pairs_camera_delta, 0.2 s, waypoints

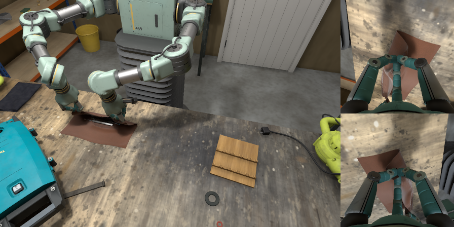R -431 -22 973, -3 51 86, 84 -45 30, 0, tips 0 -6 145, 6 3 144, -9 6 145. L -217 18 945, 11 53 84, 52 69 -51, 0, tips 0 6 145, 5 -3 144, -9 -6 145. Base. Camera 787, 1 -67 -74

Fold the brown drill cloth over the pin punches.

R: position x=-6 y=+34 z=+5 rotation rx=-0.9 ry=-3.7 rz=-2.7 thumb thumb_x=+0 thumb_y=+7 thumb_z=-4 index index_x=-9 index_y=-5 index_z=-6 middle middle_x=+9 middle_y=-7 middle_z=-6 | L: position x=-6 y=+31 z=+5 rotation rx=-1.0 ry=+3.1 rz=+3.3 thumb thumb_x=+0 thumb_y=-8 thumb_z=-4 index index_x=-8 index_y=+5 index_z=-5 middle middle_x=+9 middle_y=+7 middle_z=-6 | base forward=+0 left=+0 turn_left=+0.0
